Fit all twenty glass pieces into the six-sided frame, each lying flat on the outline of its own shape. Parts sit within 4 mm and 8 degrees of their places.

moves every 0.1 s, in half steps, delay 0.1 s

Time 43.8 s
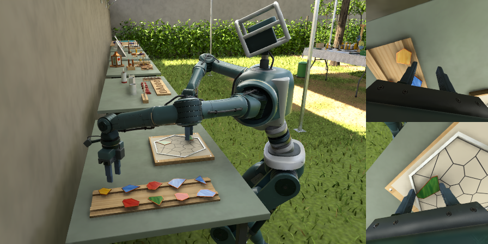C520 R509638583500600500495500400062e529554650 L429636483499600501529500596049e501566468

R527512457498460500500 L474510448500504502500
R514508477498480500500 L487508474
L494504491
L498500500498500500500
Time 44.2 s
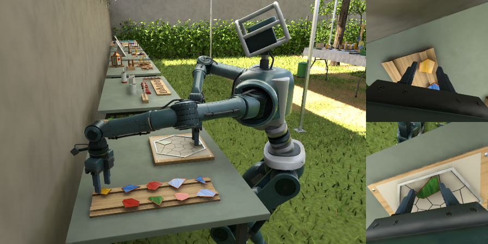C520 R513640577499600499514500401062e527555646 L425638476499600501531499595049e500568470

R500500502500500498500
hold
hold
hold
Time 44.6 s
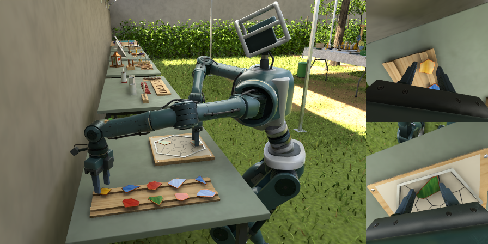C520 R513640577500600499514499401062e527555646 L425638476499600500531500595049e499568471

R497502496 L502508500
R495504495 L502518502
L502520500
L500514500
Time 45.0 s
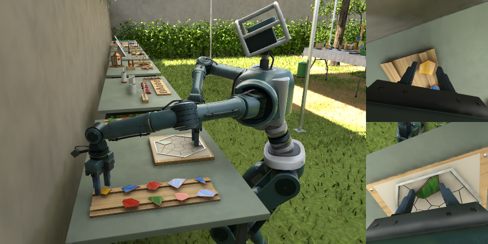C520 R513641576500600499514499401062e527556645 L425641476499600500531500595049e499569471

L500506500
hold
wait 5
R500504500 L500500500500500500480
R500506500
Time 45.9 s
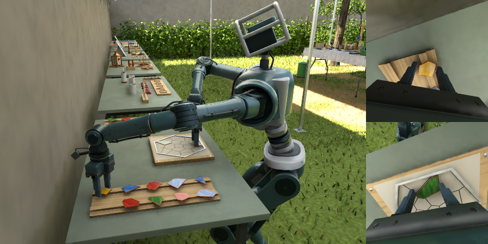C520 R513641576500600499514499401062e527556645 L425641476499600500531500595049e499570471

R500506500
R500502500500500500510
R500500500500500500506
hold
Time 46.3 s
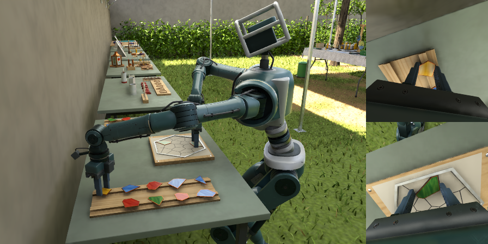C520 R513641576500600499514499401071e527556645 L425641476499600500531500595036e499570471

hold
L500500500500500500490
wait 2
R500492500 L500492500
R501482504500500500505 L503482506500502500500
R498476523500508500500 L519474525500520500500e509476484
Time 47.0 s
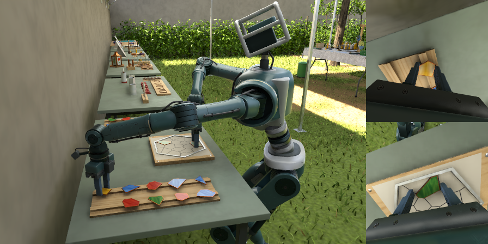C520 R513640577500600499514499401071e527555646 L426640477499600500531500595036e500569470

R497480549500516500500 L537474550500540500500
R493488576500524500500 L558484575500560498500
R492496593500530500500e540486574 L571494591500574498500
R491500599500532500500 L577498600502582498500
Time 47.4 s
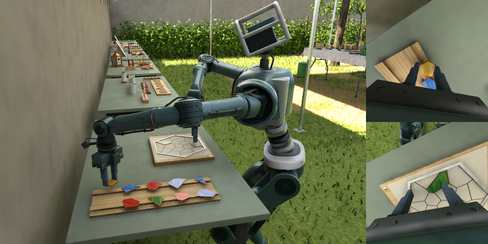C520 R511637588500600499501499400073e533552658 L434636488499600500560501580036e505564464

R491500599500534500500 L579500600502584500500
R491500601500534500500 L579500602502584500500e505492495
R491500601500532500500 L577500602502582498500e495490507
R491500599502532500500 L577500602500582498500e487490517
